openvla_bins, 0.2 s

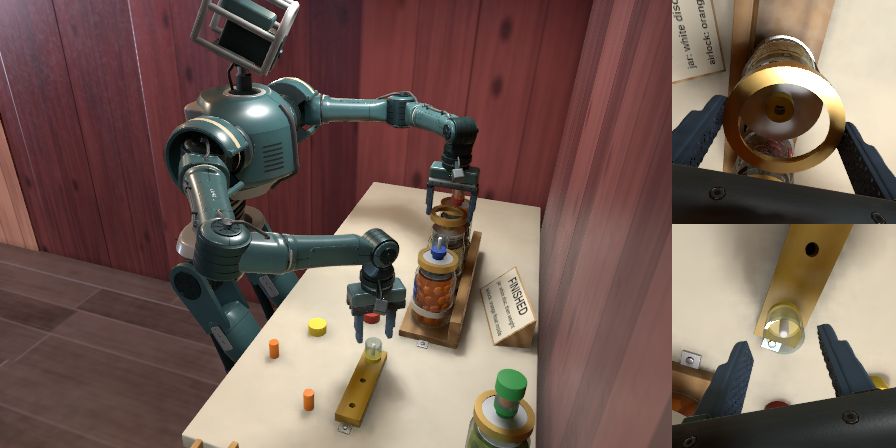R 80 230 1077, -1 88 47, -97 11 -22, 54. L 279 -28 1268, -2 89 46, -93 -19 32, 89. Base. Camera 791, 2 -88 -47

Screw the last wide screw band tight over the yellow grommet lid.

128 128 128 128 128 128 125 129 128 128 128 126 128 187 128 128 128
